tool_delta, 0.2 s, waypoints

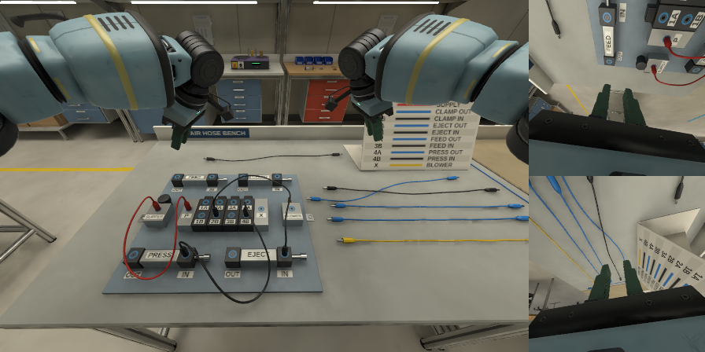R 308 230 450, 49 87 2, -3 0 100, 23. L -222 232 409, -48 87 8, -16 0 -99, 23. Base. Head -1 41. Camera 429, 0 65 76, 100 0 0

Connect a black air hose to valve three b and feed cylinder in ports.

R501502501500500500500 L500498501500500500500 B523501500
